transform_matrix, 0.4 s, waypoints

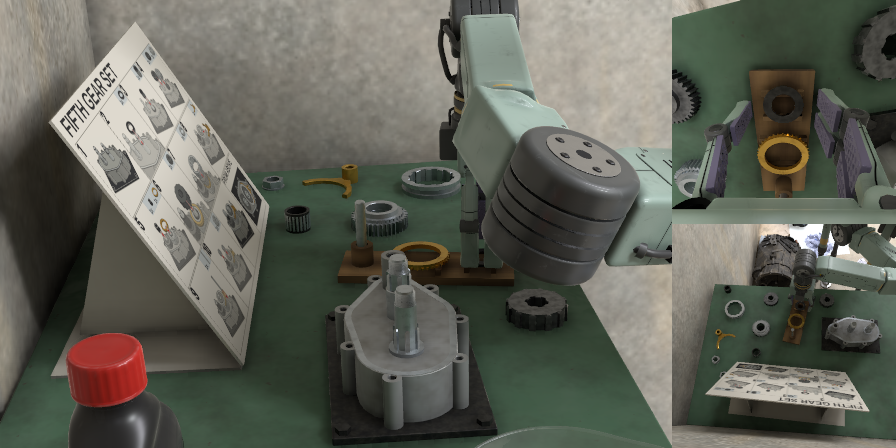R 578 -11 43, 0 0 -100, -30 95 0, 67. Base. Camera 218 1015 527, 43 -81 -39, -89 -45 -5
matrix: -0.954 -0.300 0.001 0.578 -0.300 0.954 0.002 -0.011 -0.001 0.002 -1.000 0.043; gripper: 0.067
base: 0.000 0.000 0.000

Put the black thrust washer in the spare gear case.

matrix: -0.955 -0.297 0.002 0.578 -0.297 0.955 0.002 -0.011 -0.002 0.001 -1.000 0.035
